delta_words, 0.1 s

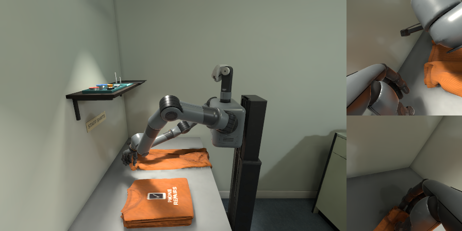R -330 686 1212, -15 98 11, -32 -16 94, 25, tips 17 26 124, 25 67 124, 6 68 124, -14 67 121. L -283 605 924, 1 100 0, 83 -1 -55, 25, tips 17 -26 123, 25 -67 125, 6 -67 124, -14 -68 121. Base. Camera 722, -1 29 96, 100 2 0

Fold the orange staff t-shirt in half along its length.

R up 1 near 11 tipnear 4 ccw 1 tipright 2 open 1t500500500i500500501m500500500r500500500 L right 0t500500500i500500500m500500501r500500500 B500500500
